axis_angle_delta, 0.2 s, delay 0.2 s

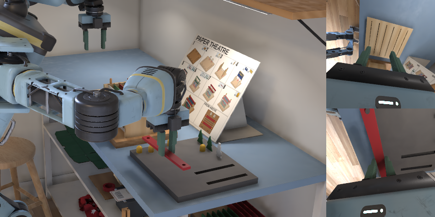R 469 -370 873, 0 0 -100, 99 16 0, 23. L 449 302 1002, -1 0 -100, 100 6 -1, 55. Base. Camera -74 -1633 1535, 36 86 -36, 93 -37 3

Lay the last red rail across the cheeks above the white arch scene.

right position: -0.2 6.9 6.9; rotation: -0.09 -0.12 -0.99 1.2; gripper: 0.0
left position: 0.0 0.0 0.0
base: 0.0 0.0 0.0
